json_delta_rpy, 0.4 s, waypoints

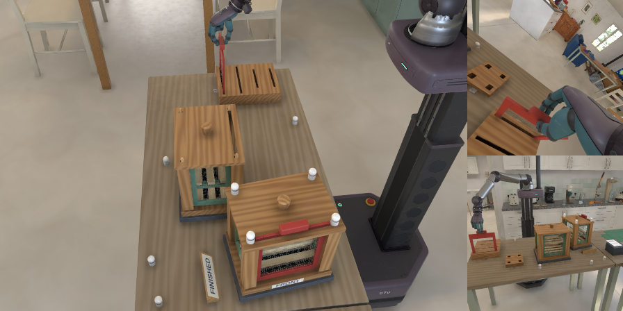R 623 -424 1056, 0 0 -100, 100 0 0, 17, tips 15 30 124, 23 62 125, 6 62 126, -9 41 62, -21 39 56. Base. Camera 738 1017 1915, -8 -69 -72, -99 11 0

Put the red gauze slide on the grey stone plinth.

{"arm": {"position": {"x": -0.2, "y": 2.0, "z": 45.2}, "grip": 0.02, "thumb": {"thumb_x": 0.1, "thumb_y": 5.8, "thumb_z": -1.4}, "index": {"index_x": -0.4, "index_y": -2.2, "index_z": -0.6}, "middle": {"middle_x": -0.2, "middle_y": -3.9, "middle_z": -1.3}, "ring": {"ring_x": -1.0, "ring_y": 1.0, "ring_z": -0.8}, "little": {"little_x": 0.1, "little_y": 0.5, "little_z": -0.5}}, "base": {"forward": 0.2, "left": -0.2, "turn_left": 0.0}}
